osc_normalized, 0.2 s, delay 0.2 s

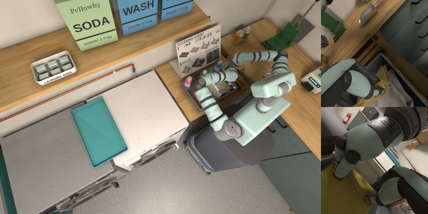R 390 -147 93, 2 19 -98, 5 98 19, 0, tips 12 29 105, 18 41 105, 4 42 106. L 312 -150 90, 1 18 -98, 5 98 18, 0, tips 12 -29 106, 18 -42 105, 3 -42 106. Base. Camera 124 711 1234, 28 -27 -92, -61 -79 4

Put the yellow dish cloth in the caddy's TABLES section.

[0.001, 0.052, -0.040, 0.032, -0.002, 0.001, 1.00, 0.000, 0.000, 0.000, 0.000, 0.000, 0.000, 0.000, 0.000, 0.000, 0.001, 0.052, -0.041, 0.029, -0.005, 0.000, 1.00, 0.000, 0.000, 0.000, 0.000, 0.000, 0.000, 0.000, 0.000, 0.000, 0.000, 0.000, 0.000]
